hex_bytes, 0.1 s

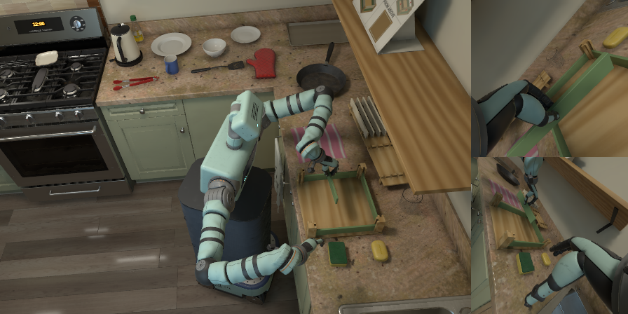R 171 1280 650, 17 98 14, 76 -22 61, 81, tips 13 -10 103, 18 89 104, 3 90 105. L 306 1348 1042, 3 100 0, -100 3 -8, 2, tips 12 -32 104, 16 -47 105, 3 -47 105. Base. Camera 2421, -5 76 65, 100 7 0

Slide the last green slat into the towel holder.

80080080080080080000080080080080080080080080080086B8CD8008097FA808FF7800800800800800800800800800800800800
